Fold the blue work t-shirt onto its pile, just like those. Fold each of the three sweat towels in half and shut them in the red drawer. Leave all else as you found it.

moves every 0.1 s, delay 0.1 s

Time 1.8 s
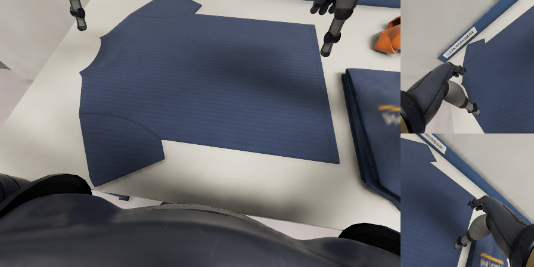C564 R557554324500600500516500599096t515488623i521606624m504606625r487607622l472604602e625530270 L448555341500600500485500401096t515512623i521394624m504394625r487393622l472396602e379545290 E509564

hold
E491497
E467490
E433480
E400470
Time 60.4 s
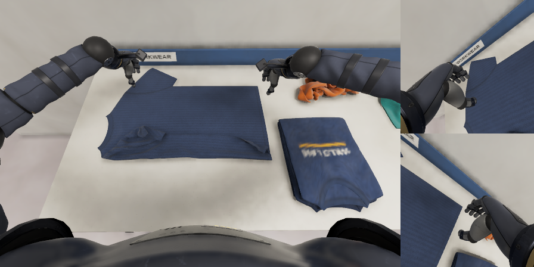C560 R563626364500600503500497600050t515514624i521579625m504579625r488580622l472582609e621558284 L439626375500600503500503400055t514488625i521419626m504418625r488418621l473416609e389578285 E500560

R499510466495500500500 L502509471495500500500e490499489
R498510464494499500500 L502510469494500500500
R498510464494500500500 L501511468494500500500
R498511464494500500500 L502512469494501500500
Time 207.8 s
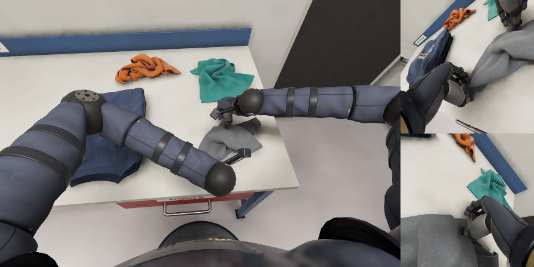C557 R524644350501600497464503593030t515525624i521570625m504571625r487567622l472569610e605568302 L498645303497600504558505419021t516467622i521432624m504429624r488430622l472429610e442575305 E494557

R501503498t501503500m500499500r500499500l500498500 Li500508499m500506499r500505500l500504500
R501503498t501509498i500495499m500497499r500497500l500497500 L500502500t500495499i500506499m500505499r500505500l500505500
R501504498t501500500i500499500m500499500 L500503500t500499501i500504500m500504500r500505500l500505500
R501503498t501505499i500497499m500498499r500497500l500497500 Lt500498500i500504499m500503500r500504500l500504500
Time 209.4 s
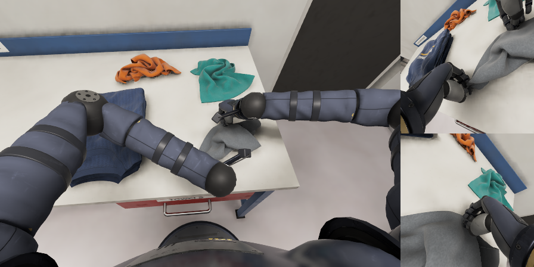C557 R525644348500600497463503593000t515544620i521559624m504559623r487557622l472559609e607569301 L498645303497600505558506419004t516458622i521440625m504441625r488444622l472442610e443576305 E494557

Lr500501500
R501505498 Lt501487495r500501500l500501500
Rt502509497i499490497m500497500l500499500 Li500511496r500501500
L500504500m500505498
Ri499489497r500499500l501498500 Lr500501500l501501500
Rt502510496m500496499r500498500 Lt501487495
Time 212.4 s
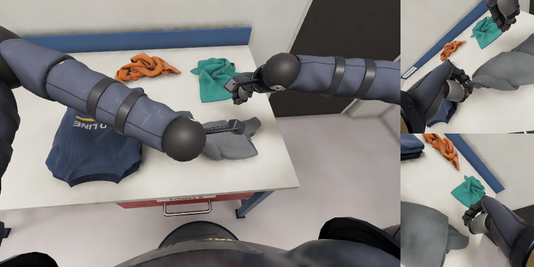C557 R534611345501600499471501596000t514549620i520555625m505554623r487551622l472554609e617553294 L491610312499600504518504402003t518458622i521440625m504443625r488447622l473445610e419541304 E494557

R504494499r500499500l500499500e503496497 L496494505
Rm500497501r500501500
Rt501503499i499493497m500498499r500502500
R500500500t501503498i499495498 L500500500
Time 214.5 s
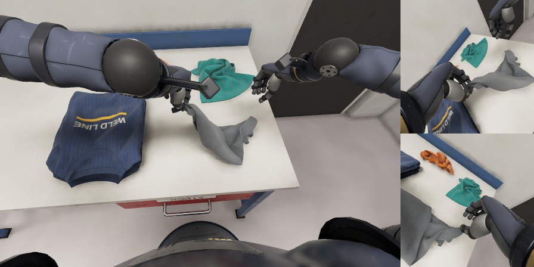C557 R549604346474596492473500596024t515527624i521566625m504567625r487568621l473569610e631552274 L490586322501600504469504405002t518458622i521440626m504444624r488447622l473445610e400528292 E494557

R514495502498500507500t500496500i500503500m500503500r500503500l500503500 L500479507501512500500
R514496501498500507500t500493500i500506500m500507500r500506500l500506500 L500479507501512500500
R514496501498500507500t500496500i500503500m500504500r500503500l500503500 L500479508500512500500e493493492
R513496501498500508500t500493500i500507500m500507500r500506500l500506500 L500479508500511500500
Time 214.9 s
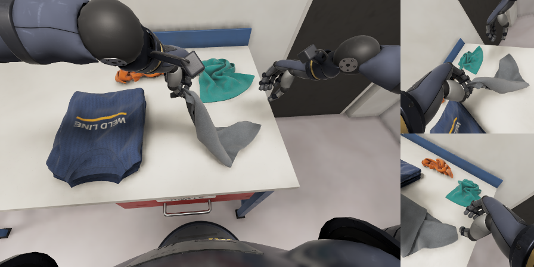C557 R555602346464593490473500596037t515521624i521572625m504573625r487573622l472575610e633552268 L490577326502600505452505412002t518458622i521440626m504444624r488447622l473445610e397525288 E494557

R513496501498500508500t500496500i500504500m500503500r500503500 L500479507500511499500
R514496501498500507500t500494500i500506500m500506500r500506500l500506500 L500479507500512499500
R514495502498500507500t500497500m500503500r500504500 L499479508500512500500
R512496501498500507500t500494500i500506500m500506500r500506500l500506500 L499480507500511500500
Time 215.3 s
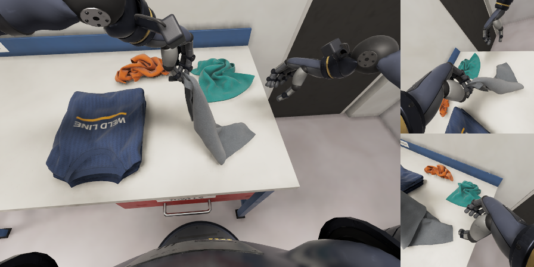C557 R559600347455588487473500596047t515516624i521578625m504578625r487578622l472580610e635552265 L490569329503600504439505421002t519458622i521440626m504444624r488447622l473445610e395524287 E494557

R511497501498500506500t501497500i500503500m500503500r500503500l500503500 L500482506500510500500
R509497501498500505500t501496500i500504500m500504500r500504500l500503499 L500487505500508500500
R506498500499500503500 L500491503500505500500
hold
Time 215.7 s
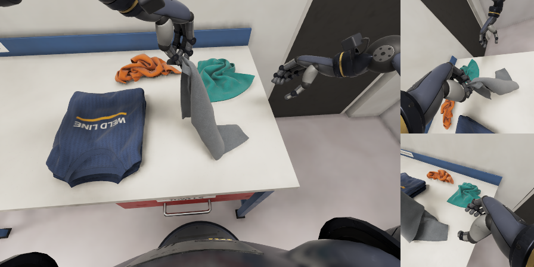C557 R564598347446583485473500596058t515511624i521583625m504584625r487584622l472586609e636552262 L490561332504600504427505431001t519458622i521440626m504444624r488447622l473445610e395524287 E494557

Rl500501500 L500498500500501500500
hold
L500500500
hold
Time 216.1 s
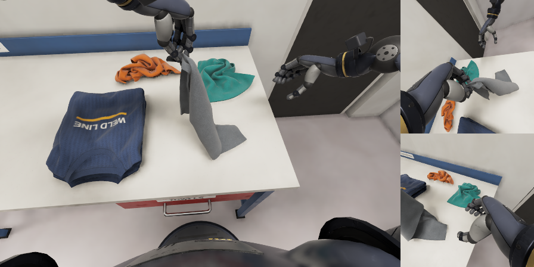C557 R565598347446583485473500596060t515510624i522584625m504584625r487585622l472587609e636552261 L490560332504600504426505433001t519458622i521440626m504444624r488447622l473445610e395524287 E494557

hold
hold
R499500500
hold
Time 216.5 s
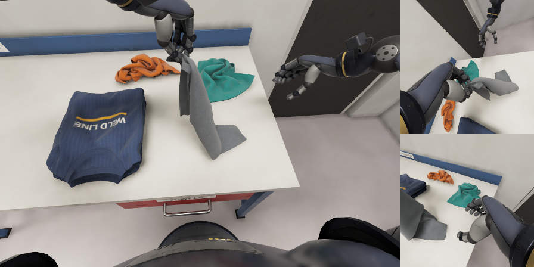C557 R565598347446583485473500596060t515510624i522584625m504584625r487585622l472587609e636552262 L490560332504600503426505432001t519458622i521440626m504444624r488447622l473445610e395524287 E494557

hold
hold
hold
hold
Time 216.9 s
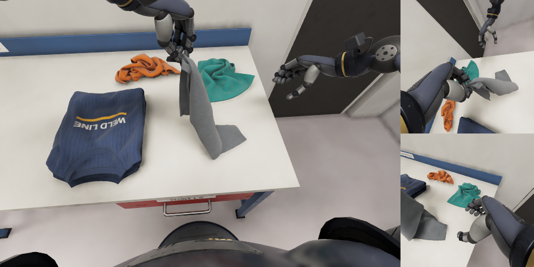C557 R564598347446583485473500596060t515510624i522584625m504584625r487585622l472587609e636552262 L490560332504600503426505432001t519458622i521440626m504444624r488447622l473445610e395524287 E494557

hold
hold
hold
hold
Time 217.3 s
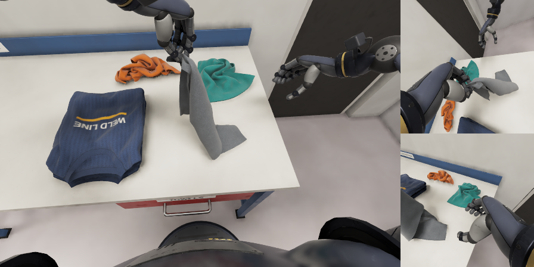C557 R564598347446583485473500596060t515510624i522584625m504584625r487585622l472587609e636552262 L490560332504600503426505432001t519458622i521440626m504444624r488447622l473445610e395524287 E494557

hold
hold
hold
R500497499e500495500 L500497500e500494499
R500492499e500490500 L500492500e500489499
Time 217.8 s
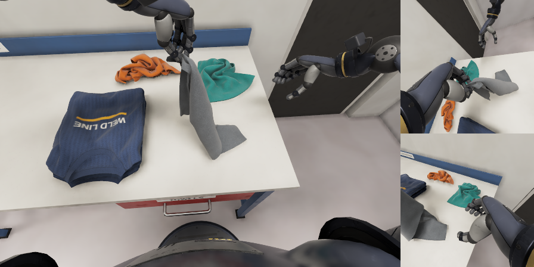C557 R564598347446583485473500596060t515510624i522584625m504584625r487585622l472587609e636552262 L490560332504600503426505432001t519458622i521440626m504444624r488447622l473445610e395524287 E494557

R500486500e500485500 L500486499e500486499
R500482500e500484500 L499482499e500484500
R500477500e500481499 L499477500e500480500
R500475499e500479499 L500475500e500478500
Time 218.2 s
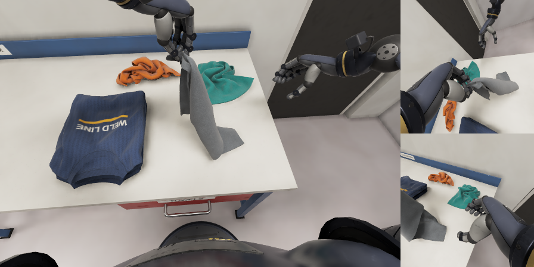C557 R564597347446583485473500596060t515510624i521584625m504584625r487585622l472587609e636551261 L490559332504600503426505432001t519458622i521440626m504444624r488447622l473445610e395522287 E494557

R500477500e500479500 L500477499e500478500
R500479500e500478500 L500478499e500478500
R499478500e500478500 L500479500e500479500
R499478500e500479500 L500479500e500480500
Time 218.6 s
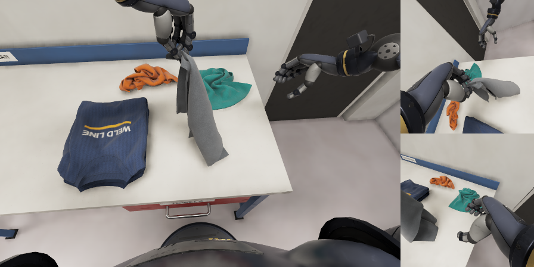C557 R564597347446583485473500596060t515510624i521584625m504584625r487585622l472587609e636551261 L490559332504600503426505432001t519458622i521440626m504444624r488447622l473445610e395522287 E494557

R500481500e500480500 L500481500e500480500
R500480500e500480500 L500480500e500480500
R500479500e500480499 L500479500e500480500
R500480499e500480499 L500480500e500480500
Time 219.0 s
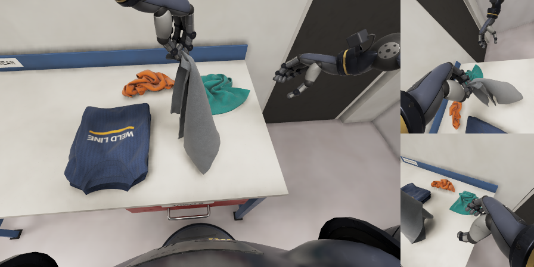C557 R564596347446583485473500596060t515510624i521584625m504584625r487585622l472587609e636552261 L490559332504600503426505432001t519458622i521440626m504444624r488447622l473445610e395523287 E494557

R500481499e500480499 L500480500e500480500
R500480500e500480500 L500479499e500480500
R500480500e500480500 L500479499e500480500
R500481500e500480500 L500481500e500480500
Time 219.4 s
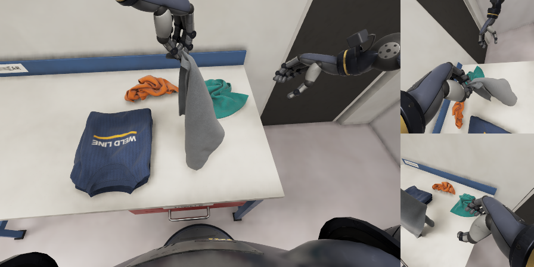C557 R564596347446583485473500596060t515510624i521584625m504584625r487585622l472587609e636551261 L490558332504600503426505432001t519458622i521440626m504444624r488447622l473445610e395522287 E494557

R500481500e500480500 L500481500e500480500
R500479500e500480500 L500479500e500480500
R499480500e500480500 L500480500e500481500
R500481500e500481500 L499481500e500482500
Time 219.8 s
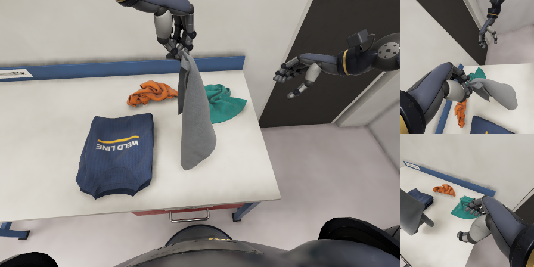C557 R564596347446583485473500596060t515510624i521584625m504584625r487585622l472587609e636551261 L490559332504600503426505432001t519458622i521440626m504444624r488447622l473445610e396522287 E494557

R500483500e500482500 L499484499e499482500
R500488499e500483500 L500488499e499484500
Re500489500 L500494500e499491500
R500498500
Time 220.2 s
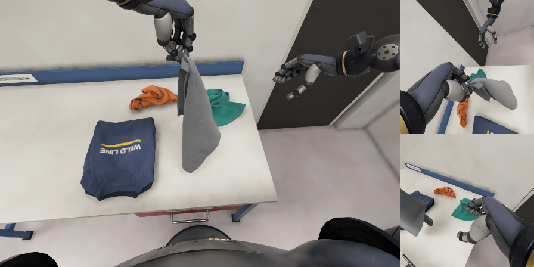C557 R564598347446583485473500596060t515510624i521584625m504584625r487585622l472587609e636552262 L490560332504600504426505433001t519458622i521440626m504444624r488447622l473445610e395524287 E494557

hold
L500499500
hold
hold
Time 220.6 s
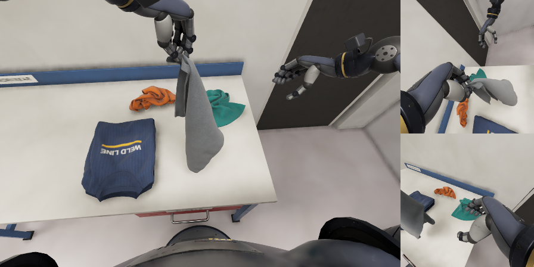C557 R564598347446583485473500596060t515510624i521584625m504584625r487585622l472587609e636552261 L490561332504600503426505432001t519458622i521440626m504444624r488447622l473445610e395524287 E494557

R499500500500500501500 L499499498500502500500
R498501501499500502500 L499499497500505500500
R497502502499500503500 L498499496500508500500
R496503503499500504500 L497499495500510500500
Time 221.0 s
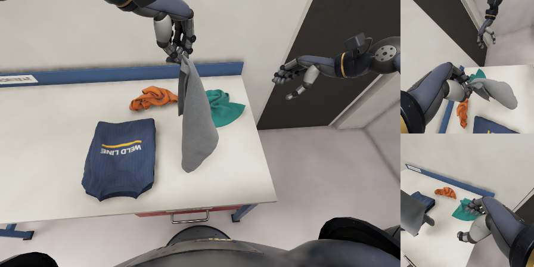C557 R564598348445582484473500596060t515510624i521584625m504584625r487585622l472587609e635552262 L490560331504600503424505435001t519458622i521439626m504444624r488447622l473445610e395524287 E494557

R495503503499499504500 L496500494500512500500
R495503503499499505500 L496500493500514500500
R495503503498499505500 L496499492500514499500
R494504503498500505500 L496499492499514500500
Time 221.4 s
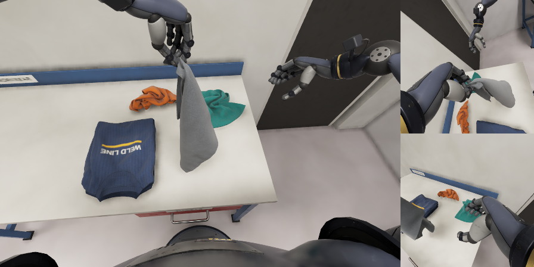C557 R562600349440578482472500596060t515510624i521584625m504584625r487585622l472587609e635553264 L489560329504600503414505450001t519458622i521439626m504445624r488447622l473445610e393528286 E494557

R493504503498500505500 L497499493499514500500
R494504503499499505500 L497500494500514500500
R494503502499499505500 L497500494500514500500
R493503502498499505500 L497500493499514500500e499505501
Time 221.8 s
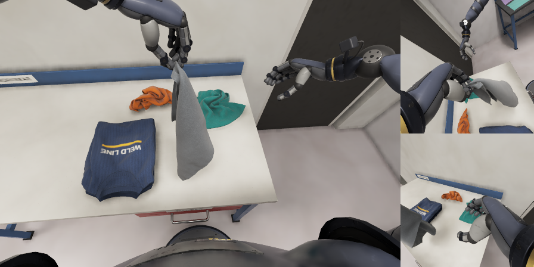C557 R559601350434572479470500596060t515510624i521584625m504584625r487585622l472587609e634555267 L487560325505600502404505471001t520458622i521439626m504445623r488447622l473445610e391533287 E494557

R492504502498499504500 L497499493500514500500
R492504501499499504500 L496499494500514500500
R492504501499500505500 L497500494499514500500
R492504501498500505500 L497500494499514500500
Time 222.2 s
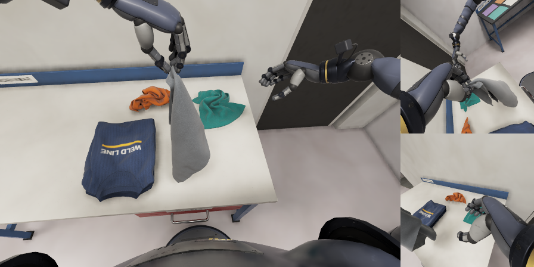C557 R555603351429567477469500595060t515510624i521584625m504584625r487585622l472587609e632557270 L485560322505600500400505492000t520458622i521439626m504445623r488447622l473445610e392536288 E494557

R493504501498499505500 L497500494500514500500
R492504500499499505500 L497499495500514500500
R491504500499499505500 L497500495500513500500
R491504500499499505500 L498499495500513500500
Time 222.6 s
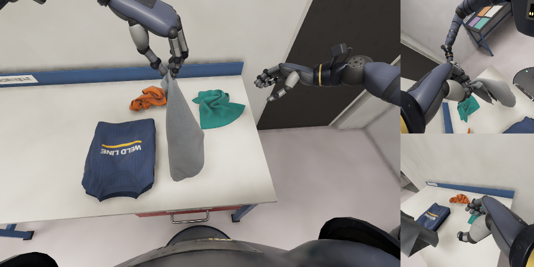C557 R551605351425560474468500595060t515510624i521584625m504584625r487585622l472587609e631560272 L484560320505600499401505514000t520457622i521439626m504445623r488447622l473445610e393539290 E494557

R492504500498498505500 L498499495500514500500
R491504500497497505500 L498500495499514501500e505500504
R490504500497496505500 L497500495499514501500
R490504499497495506500 L497500495500514500500
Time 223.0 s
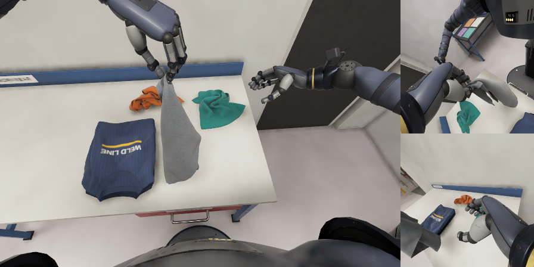C557 R547606351421554470465501593060t515510624i521584625m504584625r487585622l472587609e629563275 L483560318505600498406505534000t520457622i521439626m504446623r488447622l473445610e396539292 E494557

R490505499497495506500 L497500495500514500500
R489504499497495505500e492514509 L498499495500514500500t497487495
R488504499497495505500e491516509 L498500496500514500500
R488505499497495506500e491515508 L498500496500514500500
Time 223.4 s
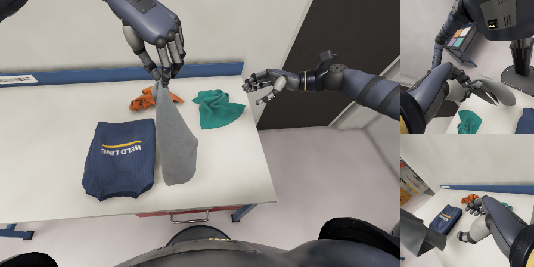C557 R543608350420545461457502590060t515510624i521584625m504584625r487585622l472587609e625568279 L482560316505600497415505553000t521457622i521439626m504446623r488447622l473445610e400541294 E494557

R488504499497495506500e490514509 L498499496500514501500i500515495m500502500r500501500l500501500
R488504499497495505500e490514508 L498500496500514501500t496487495
R487505498497495505500e489514508 L497500495499514500500
R486505498496495506500e488515508 L497500495499514500500t496486494m500503499r500501500
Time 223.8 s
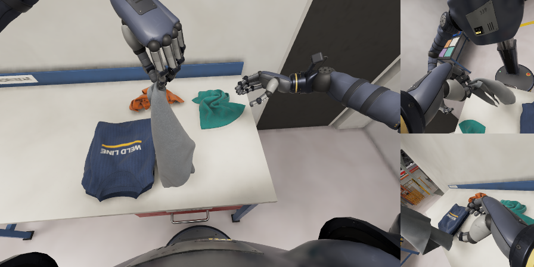C557 R537609350420537453450502587060t515510624i521584625m504584625r487585622l472587609e621575283 L481560314504600497428505570000t521457622i522439626m504446624r488448622l473446610e403541297 E494557

R486504498497495506500e487517507 L498499496500514500500i499516495l500501500
R486505498497495505500e486520506 L498499496500514500500
R486505497497495505500e486519505 L498500497500513500500t496486494
R486505497497495506500e485518505 L498500497500513501500t496485494m501503499r500501500
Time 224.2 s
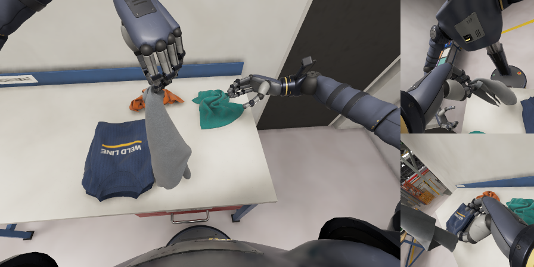C557 R531611349421527445443502582060t515510624i521584625m504584625r487585622l472587609e615583286 L480560312503600496445506583000t521457622i522439627m504447624r488448622l473446610e407542299 E494557

R486504498497496505500e485516505 L498500496500513501500l500501500
R487504497497496505500e487514504 L499500497500512500500i498516494
R490503497498497504500e490511503 L499500498500509500500r500501500
R494502499499498502500e492509502 L499499498500506501500i499517494m500503499
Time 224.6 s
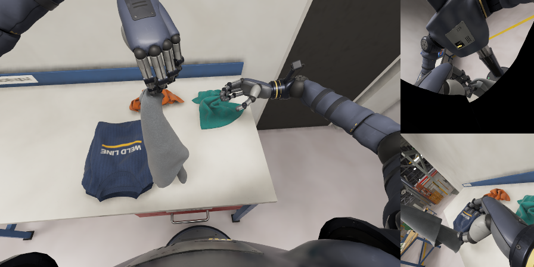C557 R526613347423518439438500578060t515510624i521584625m504584625r487585622l472587609e609589288 L479560311502600495461505592000t522456623i521439627m504447624r488449622l473447610e411542301 E494557

R497501499
L500500499500501500500
R500500500500500500500 L500500500t496485493
R500500500
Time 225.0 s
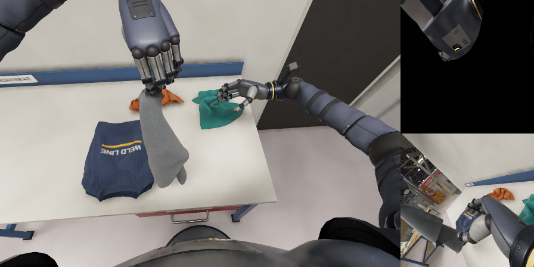C557 R524613347423517438437500578060t515510624i521584625m504584625r487585622l472587609e608590288 L479560311502600495464505593000t522456623i521439627m504448624r488450622l473447610e411542301 E494557

E501499
E514489
E534475
E547464
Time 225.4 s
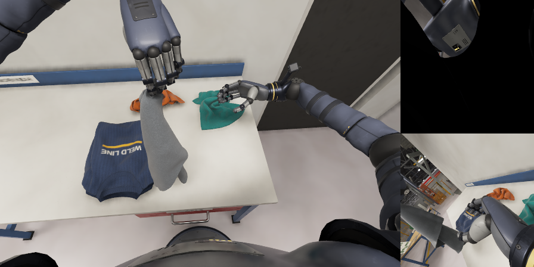C556 R528614346422517440439500580060t515510624i521584625m504584625r487585622l472587609e610591284 L481561311501600495467505594000t522456622i521439627m504448624r488450622l473447610e413542303 E496556

E542468
hold
hold
hold
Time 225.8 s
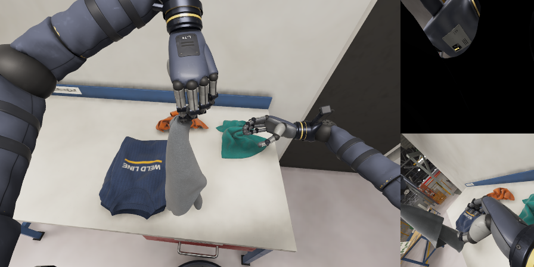C549 R547617338413517454453500588060t515510624i521584625m504584625r487585622l472587609e618594264 L495564312501600495483505598000t522456622i521439627m504448624r488450622l473447610e427545315 E505549

hold
hold
hold
hold
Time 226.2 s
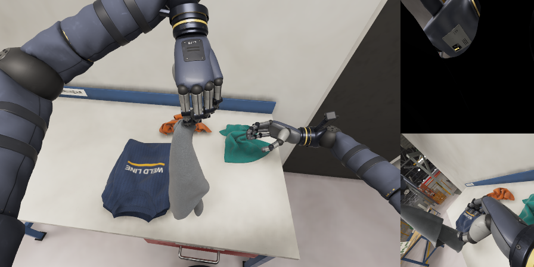C549 R548617338413517454454500589060t515510624i521584625m504584625r487585622l472587609e618594264 L496564312501600495483505598000t522456622i521439627m504448624r488450622l473447610e428545315 E506549

hold
hold
hold
hold
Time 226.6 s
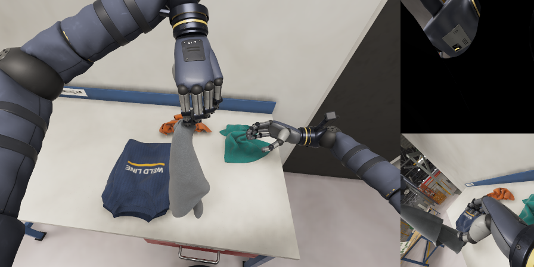C549 R548617338413517454454500589060t515510624i521584625m504584625r487585622l472587609e618594263 L496564312501600495483505598000t522456622i521439627m504448624r488450622l473447610e428545315 E506549

hold
hold
hold
hold
hold
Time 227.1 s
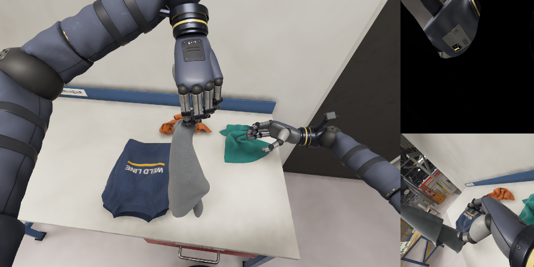C549 R548617338413517454454500589060t515510624i521584625m504584625r487585622l472587609e618594263 L496564312501600495483505598000t522456622i521439627m504448624r488450622l473447610e428545315 E506549

hold
hold
hold
hold
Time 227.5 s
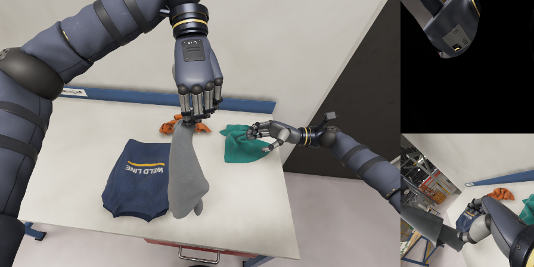C549 R548617338413517454454500589060t515510624i521584625m504584625r487585622l472587609e618594263 L496564312501600495483505598000t522456622i521439627m504448624r488450622l473447610e428545315 E506549

hold
hold
hold
hold
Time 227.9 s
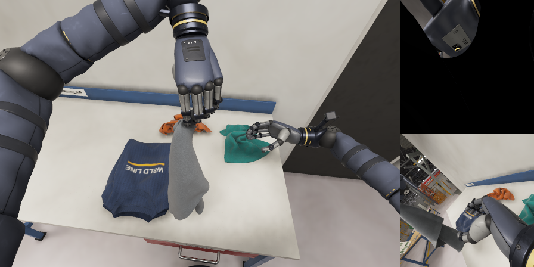C549 R548617338413517454454500589060t515510624i521584625m504584625r487585622l472587609e618594263 L496564312501600495483505598000t522456622i521439627m504448624r488450622l473447610e428545315 E506549

hold
hold
hold
hold
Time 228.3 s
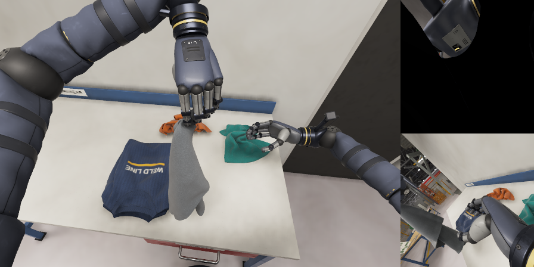C549 R548617338413517454454500589060t515510624i521584625m504584625r487585622l472587609e618594263 L496564312501600495483505598000t522456622i521439627m504448624r488450622l473447610e428545315 E506549

hold
hold
hold
hold
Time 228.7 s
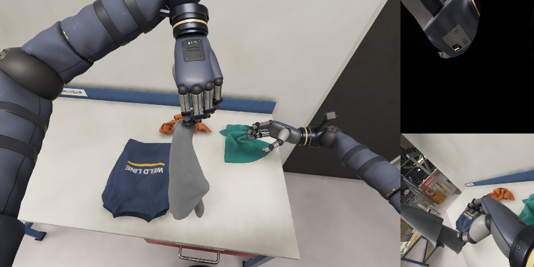C549 R548617338413517454454500589060t515510624i521584625m504584625r487585622l472587609e618594263 L496564312501600495483505598000t522456622i521439627m504448624r488450622l473447610e428545315 E506549

hold
hold
hold
hold
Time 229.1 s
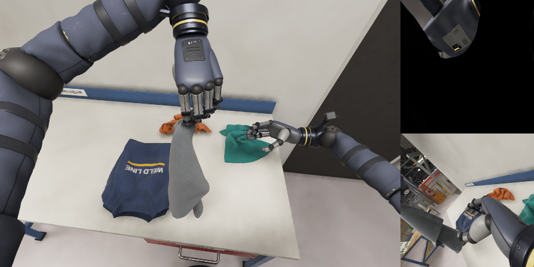C549 R548617338413517454454500589060t515510624i521584625m504584625r487585622l472587609e618594263 L496564312501600495483505598000t522456622i521439627m504448624r488450622l473447610e428545315 E506549

hold
hold
hold
hold
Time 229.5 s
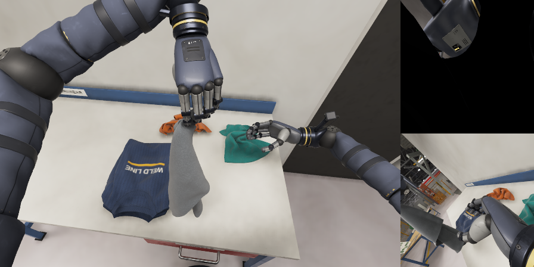C549 R548617338413517454454500589060t515510624i521584625m504584625r487585622l472587609e618594263 L496564312501600495483505598000t522456622i521439627m504448624r488450622l473447610e428545315 E506549

hold
hold
hold
hold
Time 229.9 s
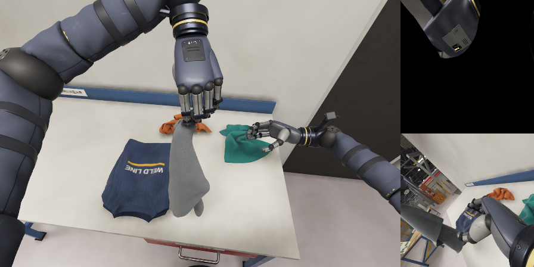C549 R548617338413517454454500589060t515510624i521584625m504584625r487585622l472587609e618594263 L496564312501600495483505598000t522456622i521439627m504448624r488450622l473447610e428545315 E506549

hold
hold
hold
hold
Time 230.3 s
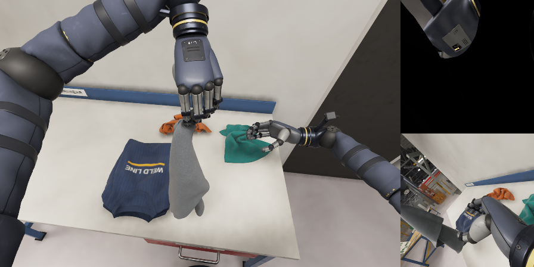C549 R548617338413517454454500589060t515510624i521584625m504584625r487585622l472587609e618594263 L496564312501600495483505598000t522456622i521439627m504448624r488450622l473447610e428545315 E506549

hold
hold
hold
hold
